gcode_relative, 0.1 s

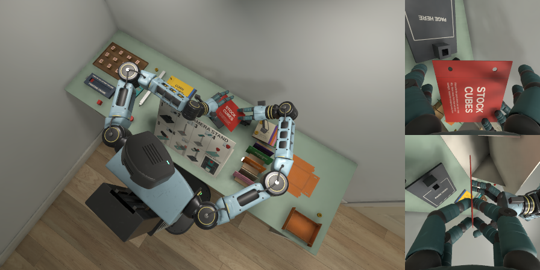R 522 -77 1001, -35 73 -58, -67 24 70, 0, tips 19 -7 130, 19 6 130, -19 7 131, -19 -6 131. L 510 28 962, 70 -24 -67, 68 -8 73, 112, tips 19 76 125, 19 -76 125, -19 -76 125, -19 76 125. Base. Camera 96 -219 2009, 22 20 -95, 64 -77 -2

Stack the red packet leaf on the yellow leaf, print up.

T2 G91 G1 X-0.4 Y-0.8 Z-0.6
